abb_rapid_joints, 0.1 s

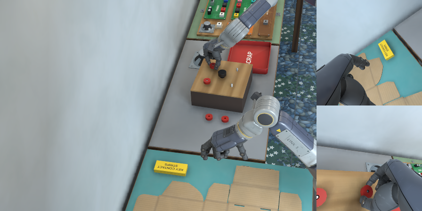R joints 27 94 -100 83 58 -87 102, 587 -169 97, 0 0 -100, 74 -67 0, 11, tips 16 28 124, 15 65 125, 7 43 74, -10 40 65, -21 39 59. L joints 61 56 -43 102 47 -98 8, 501 358 163, 0 0 -100, -100 0 0, 96, tips 15 12 123, 23 -106 124, 6 -106 125, -10 -40 66, -21 -39 60. Torso joints 512. Base. Camera 424 1342 1288, 19 -71 -67, -98 -17 -10
T_ROB_R: MoveAbsJ [26.5,94.2,-100.4,83.1,58.5,-86.6,102.2], vmax, fine, tool0;
T_ROB_R: g_MoveTo 11.2;
T_ROB_R: Set_thumb [15.7,27.7,124.1];
T_ROB_R: Set_index [15.0,64.8,125.3];
T_ROB_R: Set_middle [6.6,43.1,73.8];
T_ROB_R: Set_ring [-9.6,40.3,65.2];
T_ROB_R: Set_little [-21.0,39.5,59.1];
T_ROB_L: MoveAbsJ [60.6,55.8,-43.4,101.9,46.8,-98.1,7.6], vmax, fine, tool0;
T_ROB_L: g_MoveTo 96.0;
T_ROB_L: Set_thumb [15.1,12.3,123.0];
T_ROB_L: Set_index [23.2,-105.5,124.3];
T_ROB_L: Set_middle [5.9,-106.2,125.3];
T_ROB_L: Set_ring [-10.3,-39.9,66.3];
T_ROB_L: Set_little [-21.3,-38.9,60.0];
Set_torso [512.1];
Set_base [0.0,0.0,0.0];

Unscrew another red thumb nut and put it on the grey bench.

T_ROB_R: MoveAbsJ [36.4,94.8,-100.3,90.6,57.6,-68.9,79.3], vmax, fine, tool0;
T_ROB_R: g_MoveTo 0.0;
T_ROB_R: Set_thumb [16.7,46.7,118.1];
T_ROB_R: Set_index [18.1,44.8,118.3];
T_ROB_R: Set_middle [6.6,43.1,71.2];
T_ROB_R: Set_ring [-9.6,40.2,62.6];
T_ROB_R: Set_little [-20.1,39.5,56.2];
T_ROB_L: MoveAbsJ [60.5,56.0,-43.3,101.8,46.9,-98.2,7.7], vmax, fine, tool0;
T_ROB_L: Set_thumb [15.1,12.0,123.1];
T_ROB_L: Set_index [23.3,-105.6,124.3];
T_ROB_L: Set_middle [6.0,-106.2,125.3];
T_ROB_L: Set_ring [-10.4,-39.9,66.7];
T_ROB_L: Set_little [-21.7,-38.7,60.2];
Set_torso [511.2];
Set_base [-0.1,0.0,0.0];
